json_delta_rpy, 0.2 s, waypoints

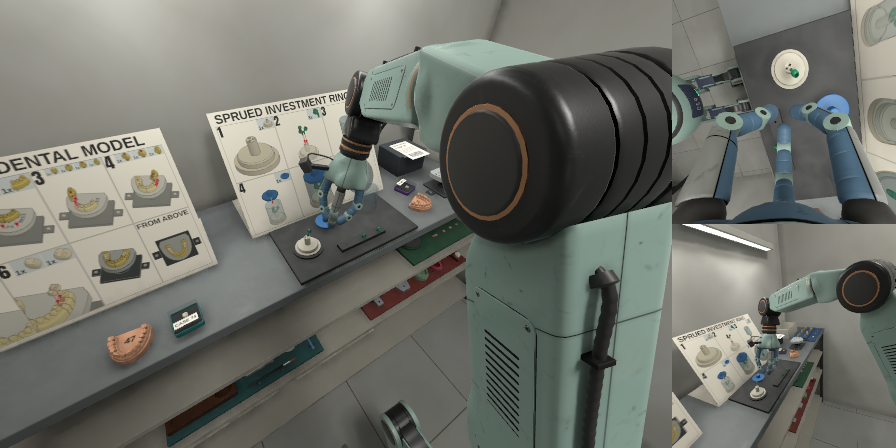R 460 -67 88, 0 31 -95, 72 -66 -21, 17, tips 0 -16 147, 14 8 147, -14 8 147. Base. Camera 79 165 462, 64 -40 -66, -53 -85 0

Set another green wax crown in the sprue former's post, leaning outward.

{"arm": {"position": {"x": -10.6, "y": -14.4, "z": -0.1}, "rotation": {"roll": -2.7, "pitch": -1.5, "yaw": -16.4}, "thumb": {"thumb_x": 0.0, "thumb_y": 0.8, "thumb_z": 0.0}, "index": {"index_x": 0.1, "index_y": 0.0, "index_z": 0.0}, "middle": {"middle_x": 0.2, "middle_y": -0.5, "middle_z": 0.0}}}
